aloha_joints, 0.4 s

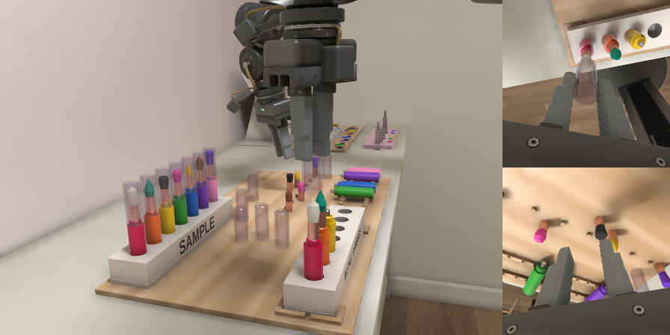R joints 100 30 -124 83 -73 18 -72, 535 -335 107, -20 -9 -98, 53 -85 -4, 28. L joints 114 19 -113 119 -66 12 153, 449 135 212, 0 0 -100, -57 -82 0, 23. Torso joints 779. Base. Camera 424 650 315, 18 -95 -24, -98 -18 -4
[1.987, 0.331, -1.980, 2.075, -1.148, 0.218, 2.669, 0.21, 1.744, 0.523, -2.169, 1.445, -1.281, 0.318, -1.260, 0.25, 0.779, 0.000, 0.000, 0.000]

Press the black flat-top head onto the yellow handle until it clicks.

[1.990, 0.331, -1.977, 2.078, -1.148, 0.221, 2.672, 0.18, 1.677, 0.438, -2.250, 1.274, -1.293, 0.366, -1.309, 0.25, 0.778, 0.000, 0.000, 0.000]
